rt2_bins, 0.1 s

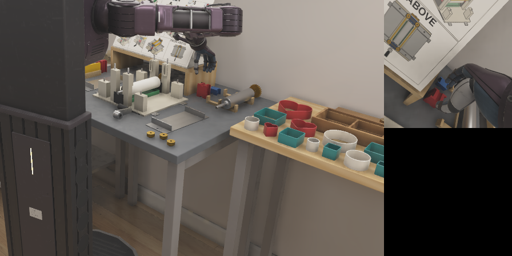R 531 -244 929, -1 0 -100, 96 -27 -1, 43, tips 13 12 104, 18 67 105, 3 67 105, -11 68 102, -23 70 92. Base. Camera -1036 -795 1415, 86 31 -40, 37 -92 8

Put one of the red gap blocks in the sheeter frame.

0 129 128 121 128 128 128 119 128 128 128 128 128 128 128 128 128 128 128 128 128 128 128 128 128 128
